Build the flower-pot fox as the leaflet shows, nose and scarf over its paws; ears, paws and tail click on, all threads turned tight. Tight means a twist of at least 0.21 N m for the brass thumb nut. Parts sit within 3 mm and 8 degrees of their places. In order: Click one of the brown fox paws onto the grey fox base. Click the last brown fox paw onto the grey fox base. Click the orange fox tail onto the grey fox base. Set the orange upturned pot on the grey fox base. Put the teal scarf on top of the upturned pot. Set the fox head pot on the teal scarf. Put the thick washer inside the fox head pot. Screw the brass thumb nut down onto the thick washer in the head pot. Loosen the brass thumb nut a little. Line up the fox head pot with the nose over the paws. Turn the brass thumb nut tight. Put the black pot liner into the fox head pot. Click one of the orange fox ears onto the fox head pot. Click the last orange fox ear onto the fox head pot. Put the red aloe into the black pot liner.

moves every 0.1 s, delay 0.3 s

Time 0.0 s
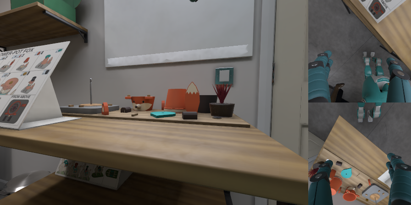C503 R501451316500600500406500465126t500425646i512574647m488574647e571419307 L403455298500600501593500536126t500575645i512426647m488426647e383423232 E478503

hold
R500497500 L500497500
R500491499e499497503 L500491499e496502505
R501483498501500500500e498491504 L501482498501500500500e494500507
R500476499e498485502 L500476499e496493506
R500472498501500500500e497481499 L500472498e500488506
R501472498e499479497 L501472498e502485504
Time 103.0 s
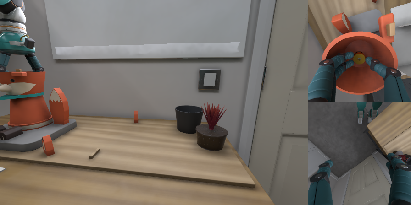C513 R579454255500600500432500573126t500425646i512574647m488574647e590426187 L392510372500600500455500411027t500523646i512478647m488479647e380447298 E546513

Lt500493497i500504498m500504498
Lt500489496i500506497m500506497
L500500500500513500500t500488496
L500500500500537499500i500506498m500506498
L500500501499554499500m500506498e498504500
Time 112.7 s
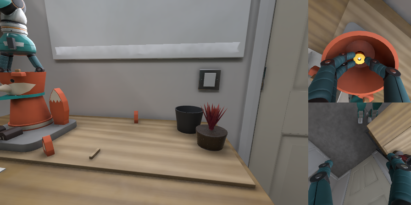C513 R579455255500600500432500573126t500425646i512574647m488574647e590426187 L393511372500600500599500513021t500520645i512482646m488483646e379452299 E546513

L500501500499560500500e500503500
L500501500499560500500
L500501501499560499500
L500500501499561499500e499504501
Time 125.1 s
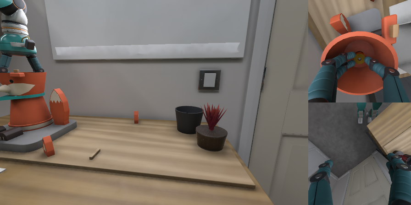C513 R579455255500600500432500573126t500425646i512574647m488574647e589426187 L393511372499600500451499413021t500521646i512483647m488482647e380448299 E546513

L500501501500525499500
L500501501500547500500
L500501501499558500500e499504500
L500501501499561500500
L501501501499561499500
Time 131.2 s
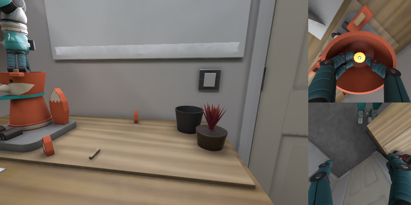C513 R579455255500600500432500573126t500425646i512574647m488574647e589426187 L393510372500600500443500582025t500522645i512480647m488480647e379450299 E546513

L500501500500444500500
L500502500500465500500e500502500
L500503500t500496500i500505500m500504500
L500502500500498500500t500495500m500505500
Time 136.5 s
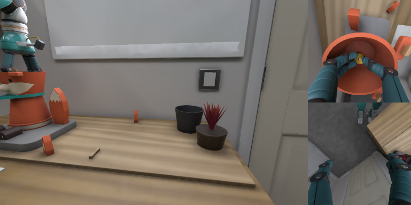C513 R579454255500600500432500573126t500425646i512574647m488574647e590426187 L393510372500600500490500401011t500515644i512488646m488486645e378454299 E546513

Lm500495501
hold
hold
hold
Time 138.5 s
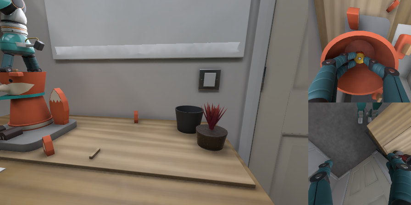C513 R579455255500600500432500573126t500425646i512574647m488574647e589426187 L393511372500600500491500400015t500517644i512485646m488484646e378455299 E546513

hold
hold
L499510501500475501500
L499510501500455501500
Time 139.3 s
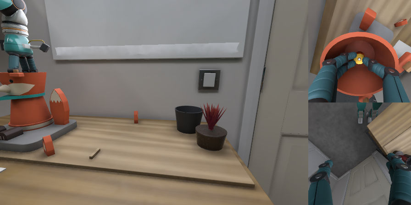C513 R579455255500600500432500573126t500425646i512574647m488574647e589426188 L393511372500600500532500405013t500515643i512485646m488484646e378453300 E546513

L498511501500474502500
L498510501500449502500
L498509500501440501500e499499498
L498508500501439501500e498500498
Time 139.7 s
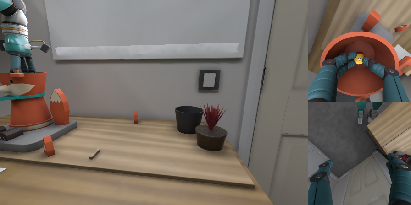C513 R579455255500600500432500573126t500425646i512574647m488574647e589426188 L393511372501600499550499413013t500515643i512485646m488484646e378454300 E546513

L498506500500439501500e499499499
L498504500500443501500e500498500
L499504500500464501500
hold
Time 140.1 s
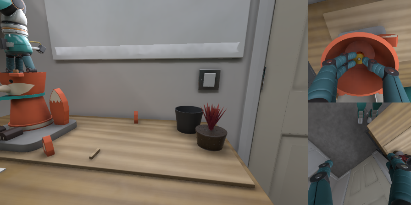C513 R579455255500600500432500573126t500425646i512574647m488574647e589426187 L393511372500600500599500484013t500514643i512485646m488483646e378454299 E546513

hold
Lt500498500i500503499m500504499
L499504499t500497500i500504499m500505499
L499500499t500496499i500504498
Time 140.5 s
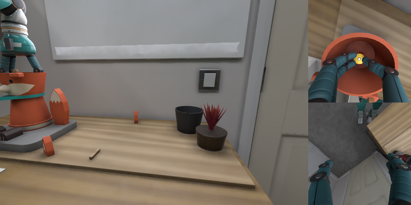C513 R579455255500600500432500573126t500425646i512574647m488574647e589426187 L393511372500600500599500515013t500514643i512485646m488484646e378453299 E546513

L499497499m500505498
L500497500t500499500i500502499m500502499
Lt500503501i500497500m500498500
Lt500506501i500494501m500495501
Lt500507501m500494501
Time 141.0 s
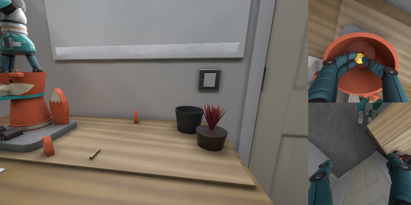C513 R579455255500600500432500573126t500425646i512574647m488574647e589426187 L393511372500600500599500515011t500514644i512486646m488485646e378453298 E546513

Lt500505501
hold
hold
L500489500i500499500
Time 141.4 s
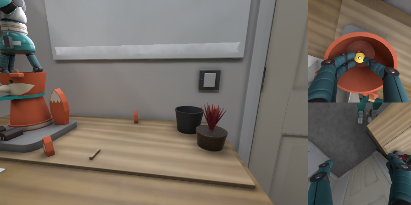C513 R579455255500600500432500573126t500425646i512574647m488574647e589426187 L393510372500600500599500515021t500520645i512482646m488481646e378453299 E546513

L500477500500501500500
L500469500500508500500
L501468500499516500500t500504500i500495500m500496500
L501477500499513500500t500513500i500487500m500488500
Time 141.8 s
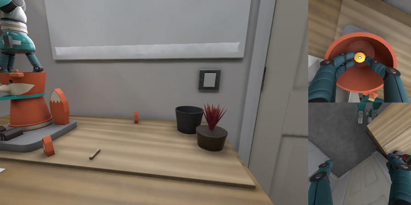C513 R579455255500600500432500573126t500425646i512574647m488574647e589426187 L393507372500600500599500515024t500521645i512481646m488480647e379452299 E546513

L500490500500507500500t500520500i500479500m500480500
L499497500500504500500t500525500i500474500m500474500
L500497500500503500500t500527500i500472500m500472500
L500496500500503500500t500529500i500473500m500472500
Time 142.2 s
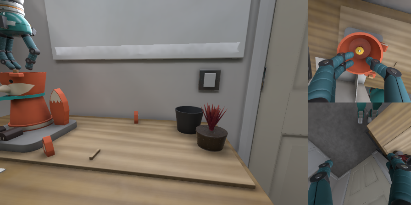C513 R579455255500600500432500573126t500425646i512574647m488574647e589426187 L393496372500600500600500499032t500525646i512476646m488476647e380451300 E546513

L500496500500504500500t500526500i500473499m500476500
L501496500500504500500t500516500i500481499
L501497500500503500500m500489499
L500498500500502500500t500505499i500497500
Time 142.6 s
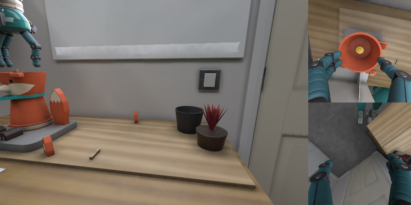C513 R579455255500600500432500573126t500425646i512574647m488574647e589426187 L392494372500600500600500493104t500561646i512441647m488441648e380451300 E546513

L500498501500502500500t500503499
L500498501500502500500
L500498500500502500500
hold
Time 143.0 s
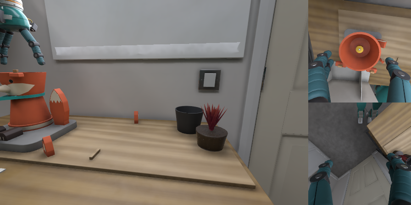C513 R579455255500600500432500573126t500425646i512574647m488574647e589426187 L393493372500600500599500489126t500574646i512426646m488426647e380451300 E546513

L500499500499501500500
L500498500499502500500
L500498500500502500500
L500499500501502500500
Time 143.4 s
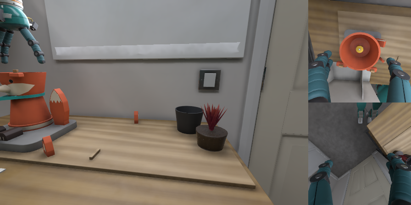C513 R579455255500600500432500573126t500425646i512574647m488574647e589426187 L393492372500600500599500486126t500575645i512426647m488426646e380451301 E546513

L500499500500502500500
L500499500500502500500
hold
L500501500500501500500
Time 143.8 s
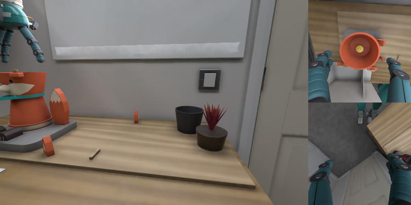C513 R579455255500600500432500573126t500425646i512574647m488574647e589426187 L393491372500600500599500484126t500575645i512426647m488426646e380451301 E546513

hold
L500502500500501500500
L500502500500502500500
hold
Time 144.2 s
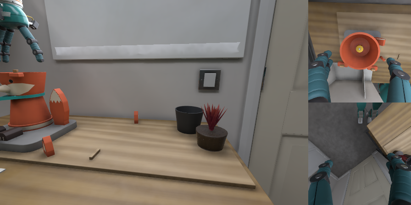C513 R579455255500600500432500573126t500425646i512574647m488574647e589426187 L393491372500600500598500481126t500575645i512426647m488426646e380451301 E546513

L500501500500501500500
L500502500500502500500e499504501
L500502500
L500502500500502500500
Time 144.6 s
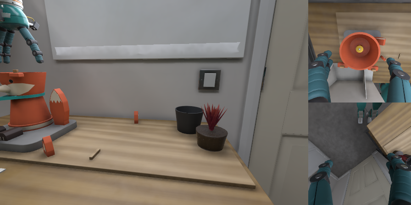C513 R579455255500600500432500573126t500425646i512574647m488574647e589426187 L393492372500600500598500479126t500575645i512426647m488426646e380451300 E546513

L500503500500503500500
L501503500
L500502499500501500500
L500501499
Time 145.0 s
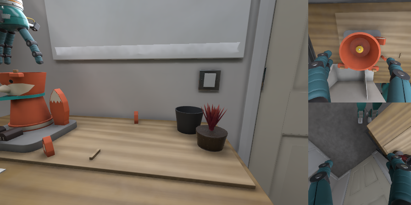C513 R579455255500600500432500573126t500425646i512574647m488574647e589426187 L393493372500600500597500477126t500575645i512426647m488426646e380452301 E546513

L500501500500501500500
hold
hold
hold
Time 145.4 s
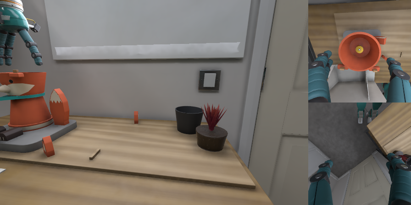C513 R579455255500600500432500573126t500425646i512574647m488574647e589426187 L393493371500600500597500475126t500575645i512426647m488426646e380452300 E546513

L500507500
L500515500
L500518500
L500518500
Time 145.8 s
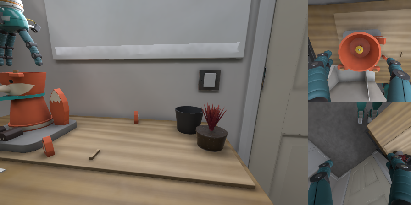C513 R579455255500600500432500573126t500425646i512574647m488574647e589426187 L393495372500600500597500474126t500575645i512426647m488426646e380452300 E546513

L500514500
L500509500
L500504500
hold
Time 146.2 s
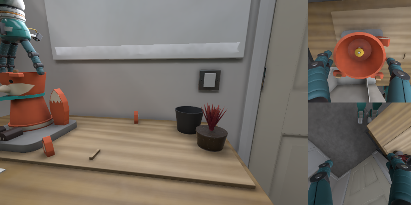C513 R579455255500600500432500573126t500425646i512574647m488574647e589426187 L393502372500600500597500474126t500575645i512426647m488426646e379452299 E546513

hold
L500500500t500495500i500505500m500505500
hold
Lt500495500i500505500m500505500
Lt500496500i500504500m500504500
Lt500501500i500505500m500505500
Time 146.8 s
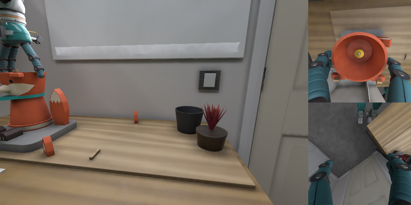C513 R579455255500600500432500573126t500425646i512574647m488574647e589426187 L393503372500600500597500474126t500573646i512429647m488429647e379452299 E546513

Lt500498501i500502501m500502501
Lt500490503i500506502m500506502
Lt500482504i500510503m500510503
Lt500480504i500513503m500513503
Li500514503m500514503
Lm500515503
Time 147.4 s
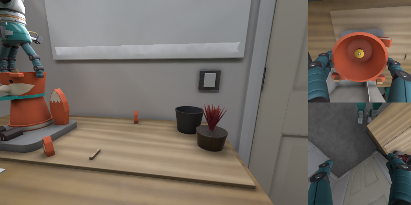C513 R579455255500600500432500573126t500425646i512574647m488574647e589426187 L393503372500600500597500474121t500570646i512433647m488433647e379453299 E546513

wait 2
L499501500
L499501500500499501500
L499501500500496501500
L499501500500494500500
L499501500500494500500
L499501500500494501500
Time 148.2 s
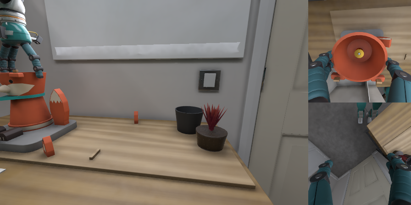C513 R579455255500600500432500573126t500425646i512574647m488574647e589426187 L393503372500600500597500475118t500568646i512434647m488433647e379452299 E546513

L500501500500496501500
hold
hold
L499500500500499500500
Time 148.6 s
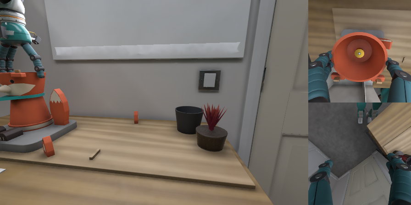C513 R579455255500600500432500573126t500425646i512574647m488574647e589426187 L393503371500600500598500483118t500568646i512434647m488433647e379452299 E546513

L500500500500498500500
hold
Lt500486503i500511502m500511502
Lt500496501i500504501m500504501
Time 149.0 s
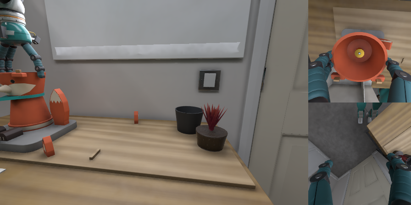C513 R579455255500600500432500573126t500425646i512574647m488574647e589426187 L393503371500600500599499485118t500568646i512433647m488433647e379452299 E546513

Lt500501500i500499500m500499500
Lt500502500i500498500m500498500
L500500500t500503500i500497500m500497500
Lt500503501i500496501m500496501
Lt500504500i500496500m500496500
Lt500502500
hold
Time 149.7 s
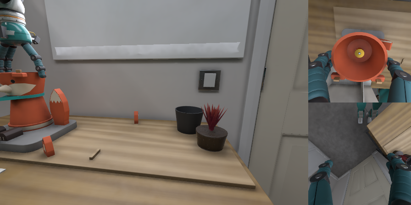C513 R579455255500600500432500573126t500425646i512574647m488574647e589426187 L393503371500600500599500485126t500573646i512429647m488429647e379452299 E546513

Li500499500m500499500
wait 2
L500496500
L500492500
L500487500
L500484500t500496500i500504500m500504500
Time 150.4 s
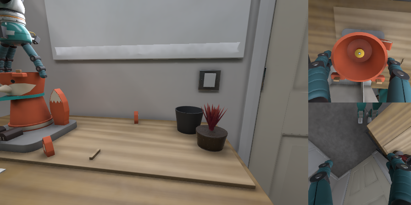C513 R579455255500600500432500573126t500425646i512574647m488574647e589426187 L393503371500600500599500485126t500575646i512426647m488426647e379452299 E546513

L500484500t500488500i500512500m500512500
L500486500500499501500
L500490500500493501500t500490499i500510499m500510499e502502504
L500495500500488500500t500493499i500510499m500510499
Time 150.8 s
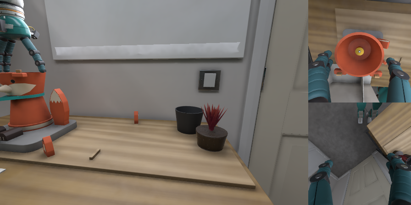C513 R579455255500600500432500573126t500425646i512574647m488574647e589426187 L393497371500600500599500485126t500573646i512428647m488428647e379451300 E546513

L500497501500486500500t500494500i500511500m500511500
L500498500500485500500t500494500i500512500m500512500
L501500500500485500500t500494500i500512500m500513500
L500500500500485500500t500493500i500512500m500512500
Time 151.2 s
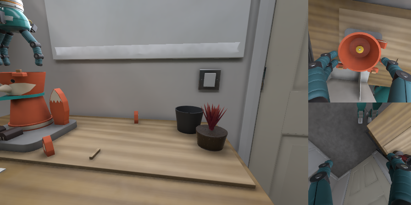C513 R579455255500600500432500573126t500425646i512574647m488574647e590426187 L393493372500600500600500495102t500561645i512441647m488441647e380451300 E546513

L500500500500485500500t500492500i500512500m500512500
L500500500500485500500t500491500i500512500m500512500
L500500500500485500500t500491500i500512500m500512500
L500500500501485500500t500491500i500512500m500512500
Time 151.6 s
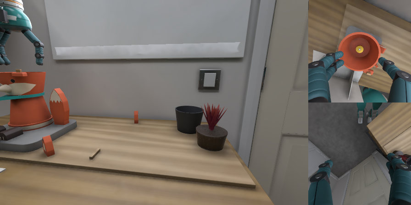C513 R579455255500600500432500573126t500425646i512574647m488574647e589426187 L393493372500600500598500520078t500552645i512457647m488457647e380451300 E546513

L500500500501485500500t500491500i500512500m500512500
L500500500500485500500t500488500i500510500m500510500
L500500500500485500500t500488500i500505500m500505500e500502501
L500500500500485500500t500488500i500504500m500504500
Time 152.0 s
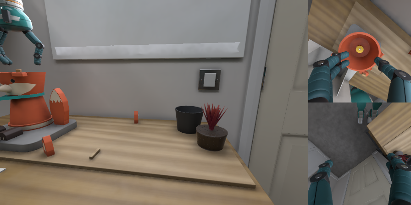C513 R579455255500600500432500573126t500425646i512574647m488574647e589426187 L393493371500600500591500542054t500542646i512471647m488471647e380450300 E546513

L500500500500485500500t500491500i500501500m500501500
L500501500500485501500t500497499i500505499m500505499
L500502500500485501500t500497500i500501500m500501500
L500501500500485500500t500496499i500503499m500502499
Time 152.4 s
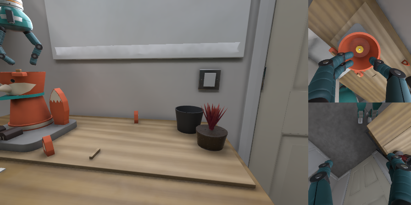C513 R579455255500600500432500573126t500425646i512574647m488574647e590426187 L393493372500600500580500559035t500530646i512478647m488478647e380451300 E546513

L500501500500485500500t500490497i500506498m500505498
L500502500500485500500t500499500i500499500m500499500
L500503500500485500500t500496499i500503499m500503499
L500504500501485500500t500502502i500496501m500496501
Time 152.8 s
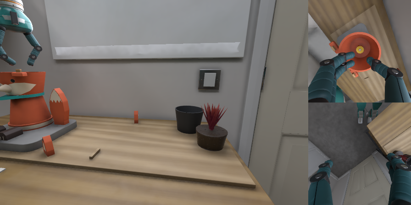C513 R579455255500600500432500573126t500425646i512574647m488574647e590426187 L393493371499600500565501576027t500524645i512480646m488481646e380450300 E546513

L500504500501485500500t500501501i500497501m500497501e498503499
L500504500500485500500e498504500
L500505500500485500500
L500506500500485500500
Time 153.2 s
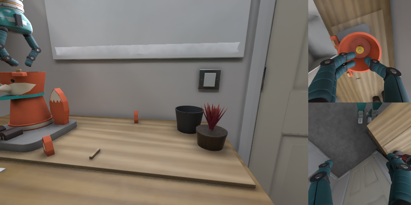C513 R579455255500600500432500573126t500425646i512574647m488574647e589426187 L393495371500600500543500590021t500520645i512482646m488482645e380450300 E546513

L500507500500485500500
L500506500500485500500
L499507500500485500500
L499508500500485500500
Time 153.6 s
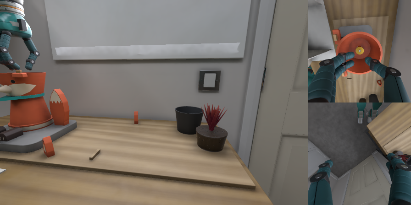C513 R579455255500600500432500573126t500425646i512574647m488574647e589427187 L393498371500600500521500598025t500521645i512480646m488479646e379451299 E546513

L500508500500485500500
L500509500501487500500
L500509500500492500500
L500509500500497500500
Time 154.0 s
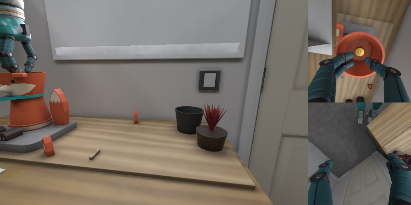C513 R579455255500600500432500573126t500425646i512574647m488574647e589426187 L393501371500600499499501600025t500521645i512480646m488479646e379451299 E546513

L500509500
L500508499
L500507500
L500507500
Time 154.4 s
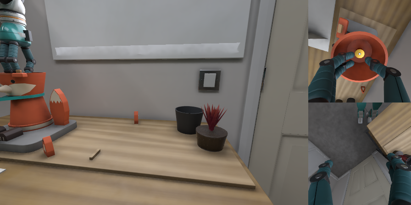C513 R579455255500600500432500573126t500425646i512574647m488574647e589426187 L393504372500600500488500599025t500521645i512480646m488479646e379451299 E546513

L500506500
L500504500
L500503500
L500503500
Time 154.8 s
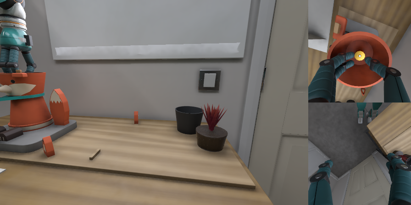C513 R579455255500600500432500573126t500425646i512574647m488574647e589426187 L393508371500600500488500599025t500521645i512480646m488479646e379451298 E546513

hold
hold
hold
L500501500
